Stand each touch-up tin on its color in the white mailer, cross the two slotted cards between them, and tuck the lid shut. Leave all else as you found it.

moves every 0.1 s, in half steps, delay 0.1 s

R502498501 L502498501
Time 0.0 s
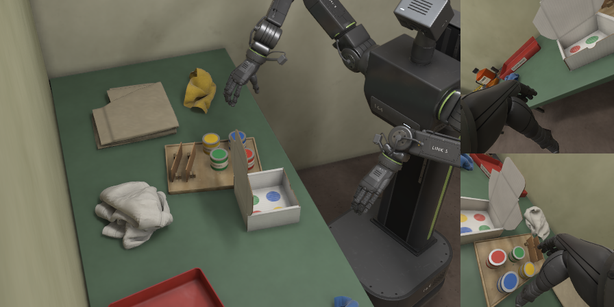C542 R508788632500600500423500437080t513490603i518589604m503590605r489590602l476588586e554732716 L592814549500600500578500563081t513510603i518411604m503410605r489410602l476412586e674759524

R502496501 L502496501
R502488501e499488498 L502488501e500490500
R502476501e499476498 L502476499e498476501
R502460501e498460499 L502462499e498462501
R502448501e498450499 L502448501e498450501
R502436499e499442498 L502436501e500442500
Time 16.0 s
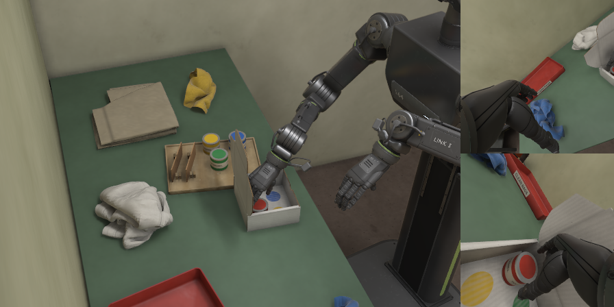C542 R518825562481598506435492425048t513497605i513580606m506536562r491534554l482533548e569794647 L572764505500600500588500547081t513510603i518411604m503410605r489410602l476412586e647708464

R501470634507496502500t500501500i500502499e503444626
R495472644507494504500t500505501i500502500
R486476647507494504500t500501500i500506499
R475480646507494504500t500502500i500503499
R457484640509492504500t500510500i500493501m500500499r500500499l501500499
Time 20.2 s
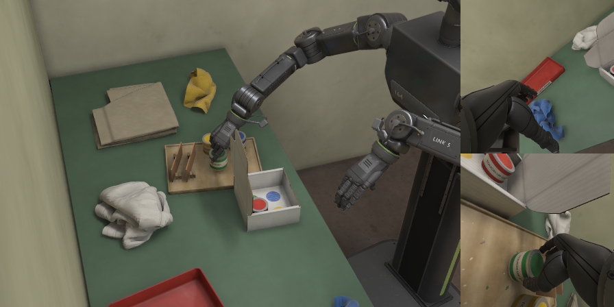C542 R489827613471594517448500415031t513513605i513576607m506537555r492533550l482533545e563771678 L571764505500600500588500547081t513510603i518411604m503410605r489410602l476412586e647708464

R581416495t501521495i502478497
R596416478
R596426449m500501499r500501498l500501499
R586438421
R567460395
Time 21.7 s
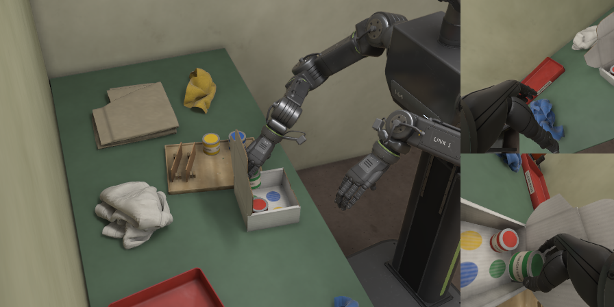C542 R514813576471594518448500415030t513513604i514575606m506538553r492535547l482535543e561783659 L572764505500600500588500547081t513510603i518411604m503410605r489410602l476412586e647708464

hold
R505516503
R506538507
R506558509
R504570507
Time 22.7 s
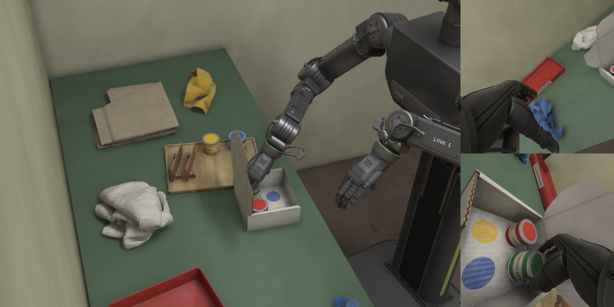C542 R514830577471594517448500415030t513513604i514575606m506538553r492535547l482535543e566787659 L572764505500600500588500547081t513510603i518411604m503410605r489410602l476412586e647708464

Rt500499500i500501500r500499500
R502504501t500499500i500501500r500499500
Rt500498500i500501500
Rt500498500i500501500
Rt500497500i500503500
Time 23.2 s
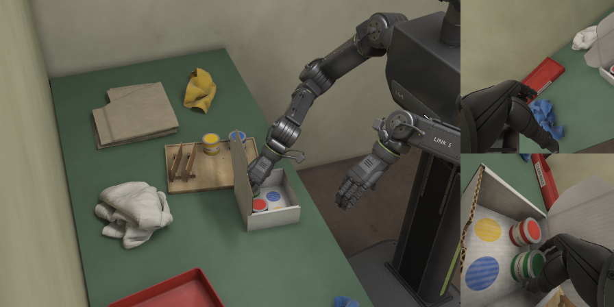C542 R514832577471594517448500415034t513511604i513578606m506538553r492535547l482535543e567788659 L572764505500600500588500547081t513510603i518411604m503410605r489410602l476412586e647708464

hold
Rt500495500i500501500m500499503r500500502l500500501
Rt500491500i500502500m500500505r500499505l501498504
Ri500501500m500500505r500499504l500499503
Ri500499500m500500505l501498503
Ri500497500m500499504r500500502l501498503
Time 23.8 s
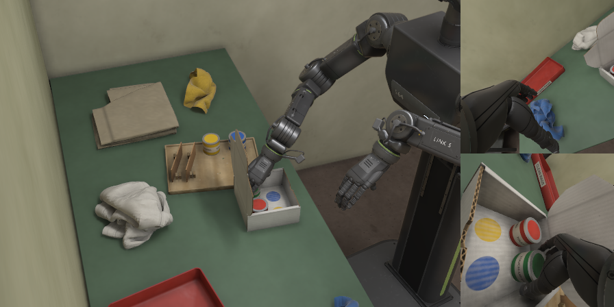C542 R514832577471594517448500415046t513501604i513582606m506537558r492534551l482534546e567788659 L572764505500600500588500547081t513510603i518411604m503410605r489410602l476412586e647708464

Ri499497500m500499503
Rm500500502r500500502
Rr500500502l500500501
Rl500501501
R502494501r500500502
R502472501
R502448506
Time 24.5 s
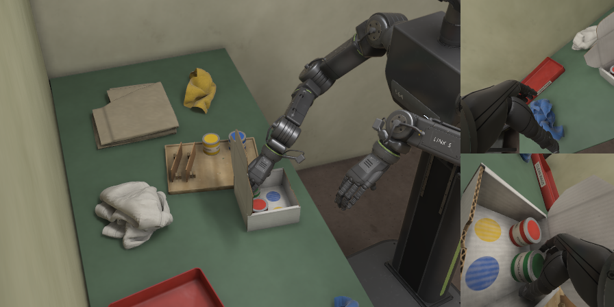C542 R514832577471594517448500415045t513500604i512578606m506537562r492534555l482532549e567788659 L572764505500600500588500547081t513510603i518411604m503410605r489410602l476412586e647708464

R503434520497502497500
R505432542494504491500
R504434576490506486500
R502440607488508485500t499498500i500502500
R489450629487508481500
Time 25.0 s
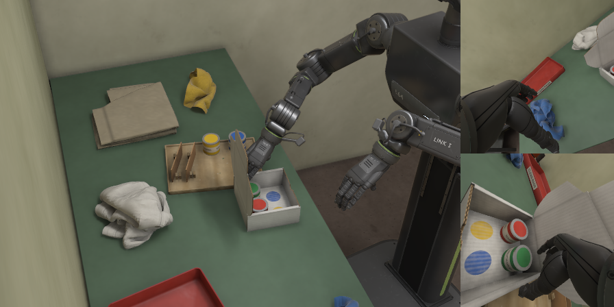C542 R515820584476596515446499416045t513500604i512578606m506537562r492534556l482533550e565783665 L572764505500600500588500547081t513510603i518411604m503410605r489410602l476412586e647708464

R475464639486508479500t500499500
R452482637484508477500
R432498630483510476500
R412510619481512474500
R397518611479512475500
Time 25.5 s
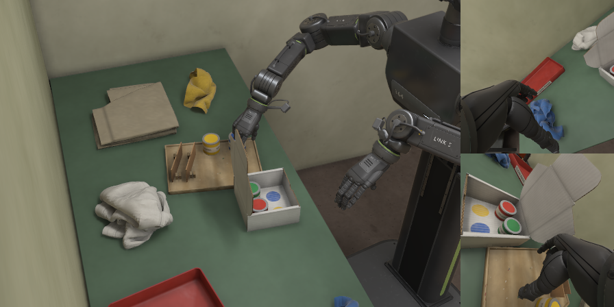C542 R507815610492599505441499419047t513498604i512580606m506537562r492534556l483533550e567763686 L572764505500600500588500547081t513510603i518411604m503410605r489410602l476412586e647708464

R386522601478512473500
R384522593479512475500
R400514575482510478500
R422508556485508481500
R455502533
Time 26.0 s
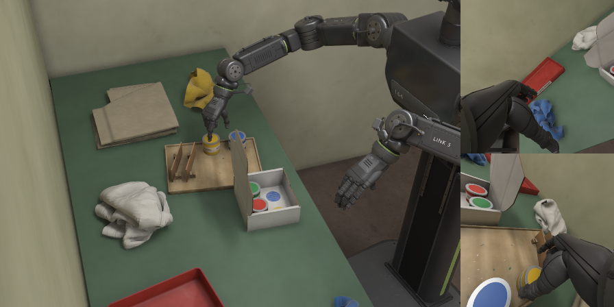C542 R485819629509599492435500424047t513498604i512580606m506537562r492534556l482533550e562762683 L571764505500600500588500547081t513510603i518411604m503410605r489410602l476412586e647708464

R479500516
hold
R502498499500500500500
hold
hold
R500514500
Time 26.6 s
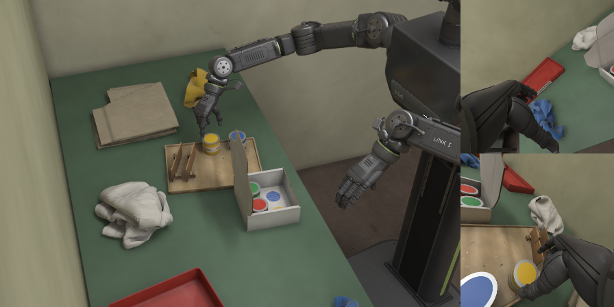C542 R481820632513598488434500425047t513498604i512580606m506537562r492534556l482533550e559764678 L572764505500600500588500547081t513510603i518411604m503410605r489410602l476412586e647708464

R500528500
R500540500
R502544499
R502542499
R502536499t500503500i500499500
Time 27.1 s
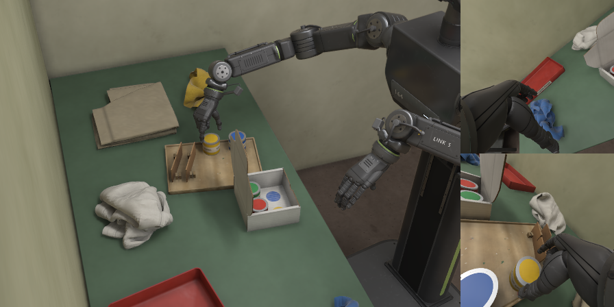C542 R481825632513598488434500425047t513498604i512580606m506537562r492534556l483533550e558767676 L572764505500600500588500547081t513510603i518411604m503410605r489410602l476412586e647708464

R502524499t500505500i500497500
Rt500505500
Rt500505500i500497500
R502500501t500505500i500497500
Rt500504500i500497500
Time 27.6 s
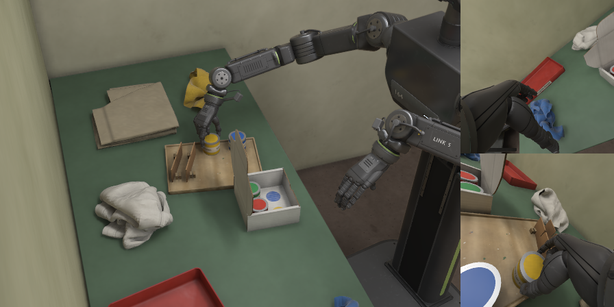C542 R481830632513598488434500425039t513505604i512576606m506537562r492534556l483533550e558769674 L572764505500600500588500547081t513510603i518411604m503410605r489410602l476412586e647708464

Rt500504500i500497500
Rt500499500i500497500
Rt500498500i500497500
Ri500497500
Rt500505500r500500499
Rt501515499i501489499m500500498r500500498l500501499
Rt501523498i502480498m500500497r500500497l500500498
R504486499t501523497i502479497
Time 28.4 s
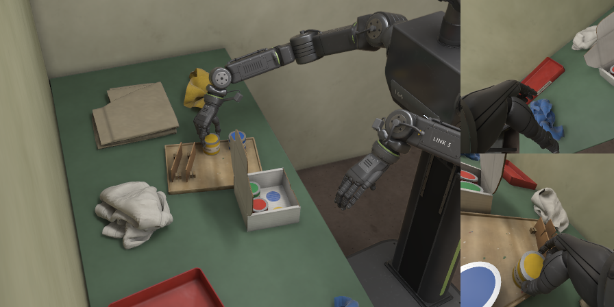C542 R481830632513598489434500425034t513507604i513571606m506537562r492534555l482533549e558769674 L572764505500600500588500547081t513510603i518411604m503410605r489410602l476412586e647708464

R503466497500498500500t501524496i502476496m500500497r500500498l500500498
R514440490500496500500r500500498l501500498
R529420478500494500500m500500497r500500498
R553414459500492500500r500500498l500500498
R575422440500490500500
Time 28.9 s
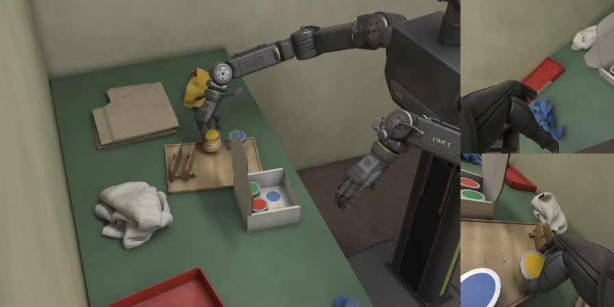C542 R482824631513599489435500424032t512509605i513571605m506537557r492534551l483533546e559766677 L571764505500600500588500547081t513510603i518411604m503410605r489410602l476412586e647708464

R589436424498490501500t502523496m500500498r500500498l500500498
R599450413498490501500
R601464406498490499500
R602474400m500501498r499501499l500501499
R599482397498492499500
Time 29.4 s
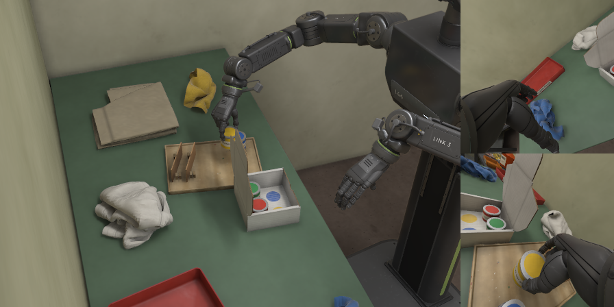C542 R498812617513599490440500420032t513509605i513571605m506537554r492533549l482533544e563759686 L572764505500600500588500547081t513510603i518411604m503410605r489410602l476412586e647708464

R596490393
R591496391498492501500
R585500386r500501499l500501500
R578502384500494500500
R573504379500494500500
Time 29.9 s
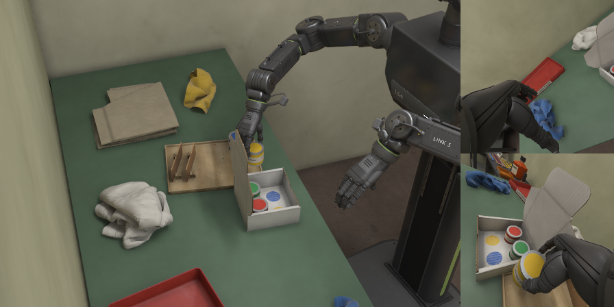C542 R516810596514599490444500417033t513509605i513571605m506538553r491535548l482534543e563765682 L572764505500600500588500547081t513510603i518411604m503410605r489410602l476412586e647708464

R567506378500494500500
R562508376498494501500
R557506387
R547504405498496501500
R532502435
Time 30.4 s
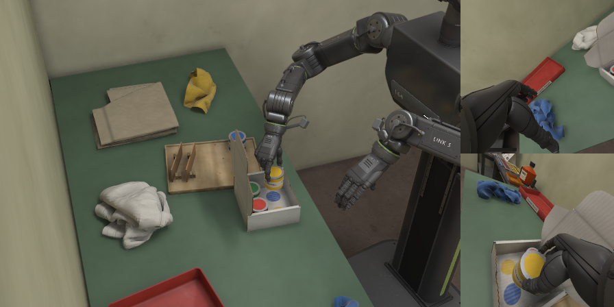C542 R530813572515599491447500415033t513509605i513571605m506538553r492535548l482535543e561779666 L572764505500600500588500547081t513510603i518411604m503410605r489410602l476412586e647708464

R519500464
hold
hold
hold
hold
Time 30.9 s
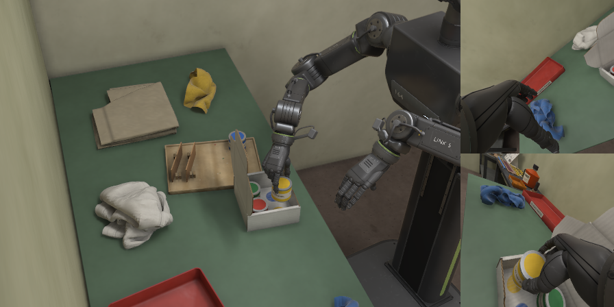C542 R534813563515599491448500415033t513509605i513571605m506538553r492535548l482535543e560783659 L572764505500600500588500547081t513510603i518411604m503410605r489410602l476412586e647708464

R502516501
R502536501
R502558501
R503570503
R503570503
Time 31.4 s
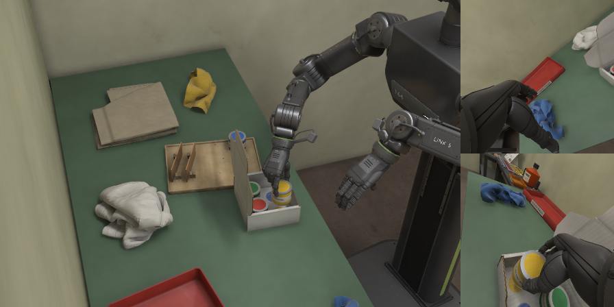C542 R534818563515598491448500415033t513509605i513571605m506538553r492535548l482535543e562784659 L572764505500600500588500547081t513510603i518411604m503410605r489410602l476412586e647708464

R503566503
R502550501
R502538501t501518498i501482498r500501499
R502522501t500506500i500494500
Rt500499500i500501500r500499500
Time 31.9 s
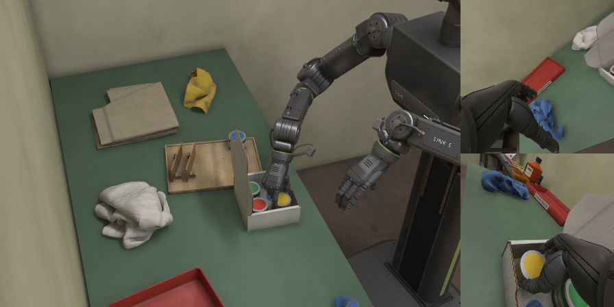C542 R534830564515598491448500415033t513509605i513571605m506538553r492535547l482535543e565787658 L572764505500600500588500547081t513510603i518411604m503410605r489410602l476412586e647708464

Rt500499500r500499500
Rt500499500i500502500
Rt500498500i500502500
Rt500494500i500504500m500500501r500500501l500500501
Rt500496500m500499505r500499503l500499503
Ri500501500m500498506
R501486502m500499506r500499505l501498503
